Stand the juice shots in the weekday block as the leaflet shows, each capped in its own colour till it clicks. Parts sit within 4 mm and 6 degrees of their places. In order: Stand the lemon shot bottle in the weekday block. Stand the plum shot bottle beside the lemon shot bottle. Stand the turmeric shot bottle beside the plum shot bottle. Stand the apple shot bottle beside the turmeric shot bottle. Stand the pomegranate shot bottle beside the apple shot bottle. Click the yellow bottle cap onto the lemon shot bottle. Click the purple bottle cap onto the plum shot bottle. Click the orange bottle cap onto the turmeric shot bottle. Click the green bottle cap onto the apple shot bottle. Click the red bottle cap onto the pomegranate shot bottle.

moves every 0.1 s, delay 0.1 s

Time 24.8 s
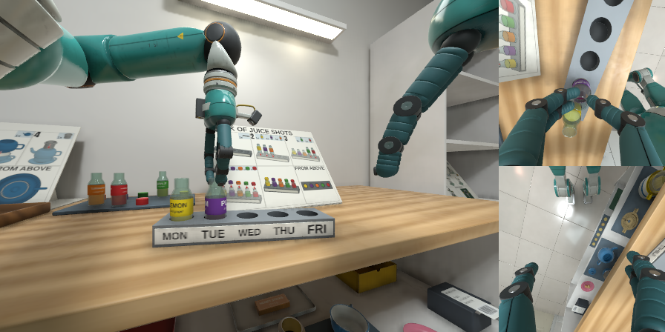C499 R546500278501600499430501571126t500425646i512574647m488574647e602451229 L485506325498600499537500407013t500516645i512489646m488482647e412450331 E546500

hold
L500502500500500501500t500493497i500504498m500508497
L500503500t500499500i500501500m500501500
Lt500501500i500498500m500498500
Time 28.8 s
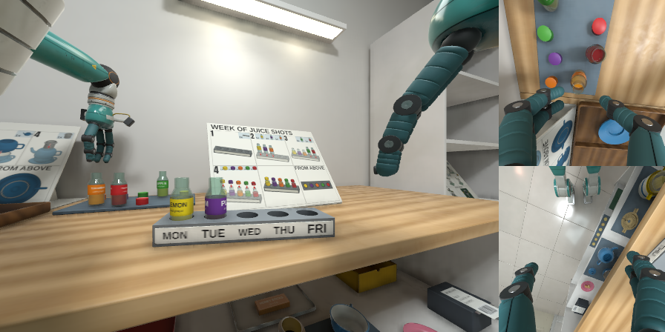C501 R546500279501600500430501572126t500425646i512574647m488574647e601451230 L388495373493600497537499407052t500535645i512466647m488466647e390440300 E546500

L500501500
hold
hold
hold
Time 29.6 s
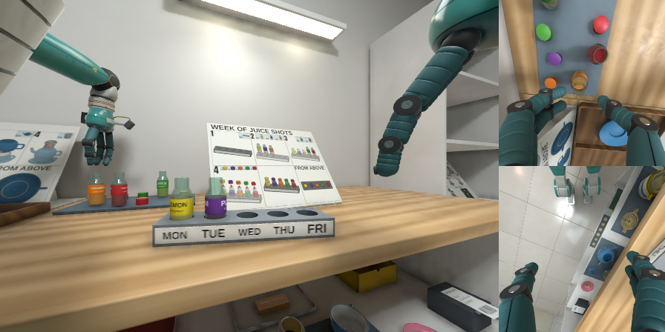C501 R546500279501600500430501572126t500425646i512574647m488574647e601451230 L388498374492600497537500407043t500531645i512470647m488471646e390441301 E546500

L502514500i500505500m500504500
L501514500t500496500i500505500m500505500
L500511500t500496500i500505500m500505500
L500508500t500496500i500505500m500505500
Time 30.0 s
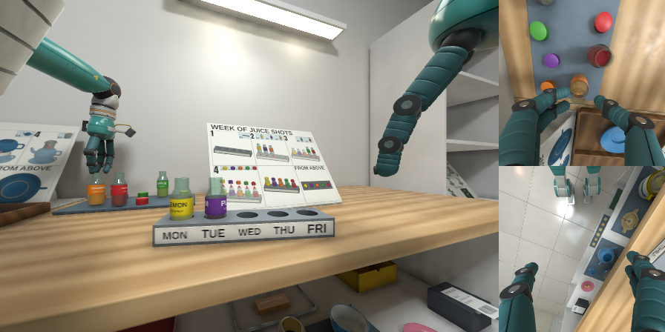C501 R546500279501600500430501572126t500425646i512574647m488574647e601451230 L389504374492600497537500407034t500526645i512475647m488475646e390441301 E546500

L500505500t500496500i500505500m500505500
L500503500t500496500i500505500m500505500
Lt500496500i500505500m500505500
Lt500496500i500505500m500505500
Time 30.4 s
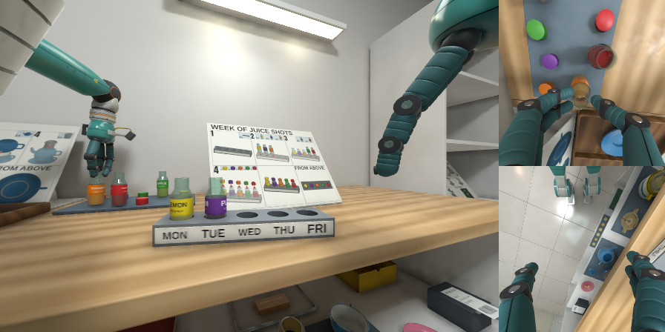C501 R546500279501600500430501572126t500425646i512574647m488574647e601451230 L389505374492600497537500407023t500521645i512481647m488481647e390442301 E546500

Lt500496500i500505500m500505500
Lt500501500i500505500m500499500
Li500505500m500500499
Li500502500
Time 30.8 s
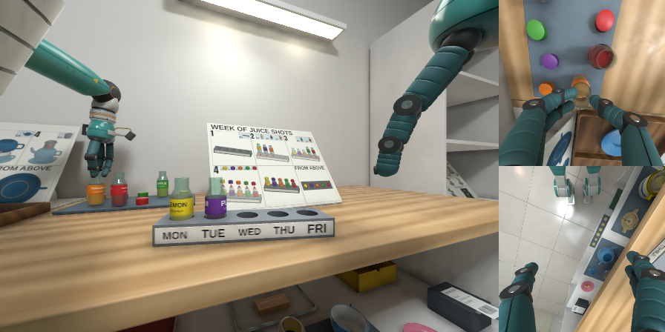C501 R546500279501600500430501572126t500425646i512574647m488574647e601451230 L389505374492600497537500407019t500521646i512487647m488482647e390442301 E546500

Lt500493498i500504498m500506498
Lt500487496i500506497m500510497
Lt500492498i500504498m500506499
Lt500500499i500500501m500502500
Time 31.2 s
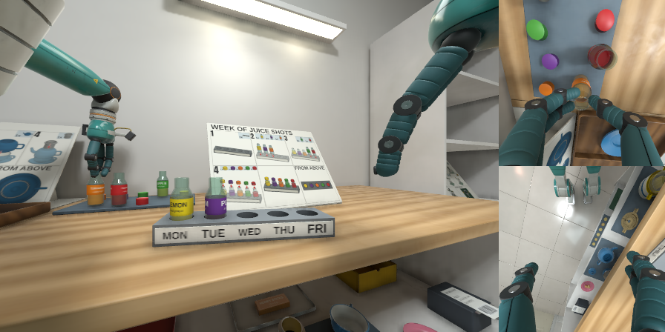C501 R546500279501600499430501572126t500425646i512574647m488574647e601451230 L389506374492600497537500407015t500518645i512490646m488482647e390442301 E546500

Lt500504500i500497501m500499499
L500500500t500505501i500496501m500498500
Lt500505501i500495501m500496500
Lt500506500i500495500m500495500
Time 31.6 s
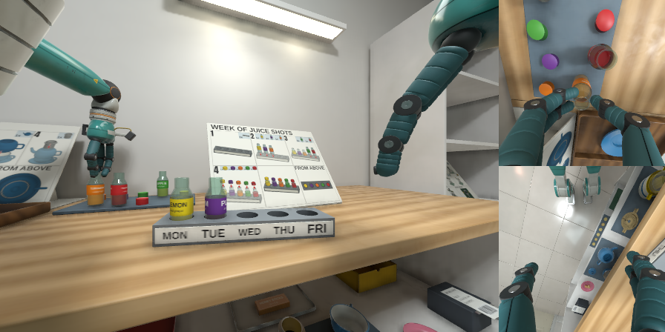C501 R546500279501600500430501572126t500425646i512574647m488574647e601451230 L389505374492600497537500407021t500522645i512487647m488481647e390442301 E546500

Lt500505500i500488500m500494500
Lt500502500m500496500
hold
Li500497500
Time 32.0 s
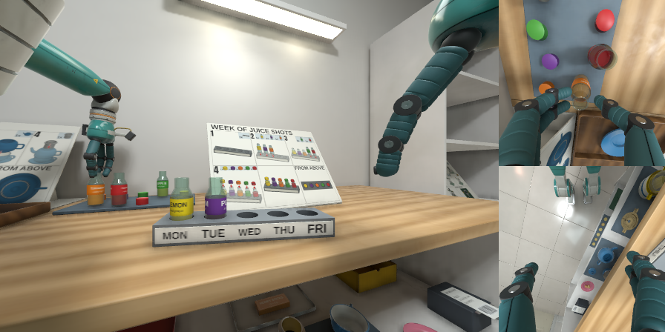C501 R546500279501600500430501572126t500425646i512574647m488574647e601451230 L389506374492600497537500407034t500527645i512476647m488475647e390442301 E546500

hold
hold
L498502499t500495500i500506500m500505500
L497504498
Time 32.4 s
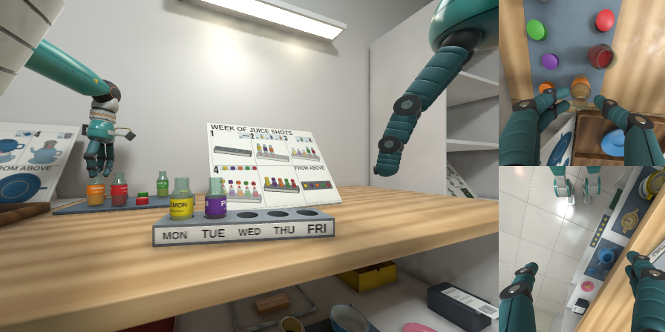C501 R546500279501600500430501572126t500425646i512574647m488574647e601451230 L389506374492600497537500407035t500526646i512475647m488475647e390442301 E546500

L497504498t500495500i500506500m500505500
Lt500495500i500506500m500505500
Lt500495500i500506500m500505500
Lt500495500i500506500m500505500
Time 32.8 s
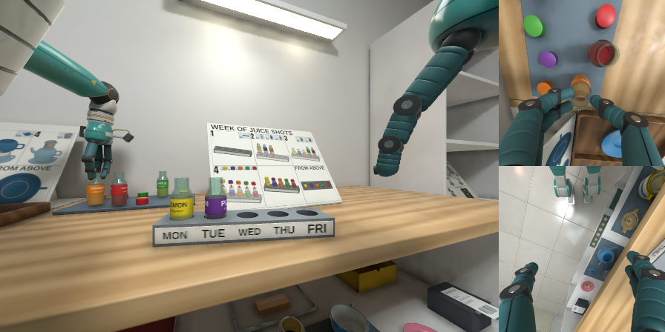C501 R546500279501600500430501572126t500425646i512574647m488574647e601451230 L388507373492600497537500407020t500519646i512483647m488482647e390442300 E546500

Lt500499500i500501500m500505500
Lt500496498i500504498m500503499
Lt500490496i500508496m500507497
Lt500485494i500512496m500510496
